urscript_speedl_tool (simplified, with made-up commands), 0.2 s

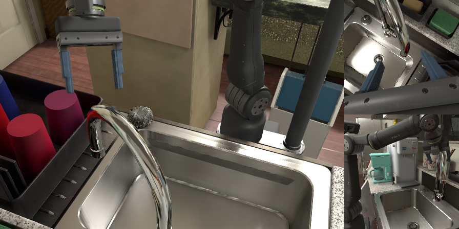R -142 379 506, 9 80 -59, -90 -19 -40, 80. Camera 1723, 0 67 75, 100 0 0

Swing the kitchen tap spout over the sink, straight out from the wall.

speedl(in_tool([0.000, 0.040, 0.054, -0.08, 0.13, 0.49]), a=5)
rq_move(70)
